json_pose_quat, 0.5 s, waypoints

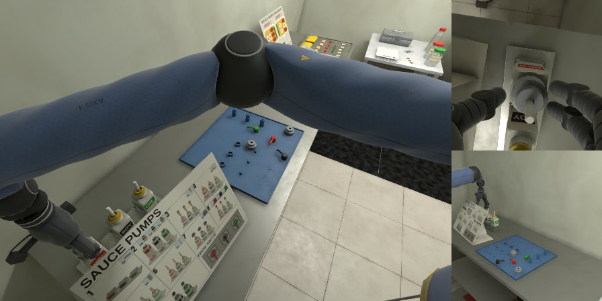R 899 189 143, 1 -1 -100, 100 9 1, 53, tips 0 -38 177, 15 38 178, -15 37 178. Base. Camera 479 161 729, 35 -58 -74, -85 -52 1
{"arm": {"position": [0.899, 0.189, 0.143], "rotation": [0.005, 0.674, 0.739, 0.000], "gripper": 0.053, "thumb": [0.000, -0.038, 0.177], "index": [0.015, 0.038, 0.178], "middle": [-0.015, 0.037, 0.178]}, "base": [0.000, 0.000, 0.000]}

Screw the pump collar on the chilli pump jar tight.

{"arm": {"position": [0.899, 0.189, 0.145], "rotation": [0.002, 0.485, 0.874, -0.006], "gripper": 0.054, "thumb": [0.000, -0.039, 0.177], "index": [0.015, 0.037, 0.178]}}
